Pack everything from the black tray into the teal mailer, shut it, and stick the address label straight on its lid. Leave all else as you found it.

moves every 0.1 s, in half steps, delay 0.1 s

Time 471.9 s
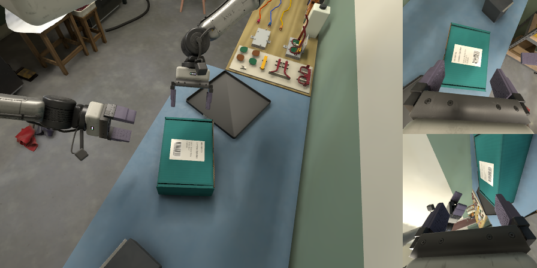C558 R462632338595531499469595500094e364564309 L502630357497567426400497501094e559564439

done
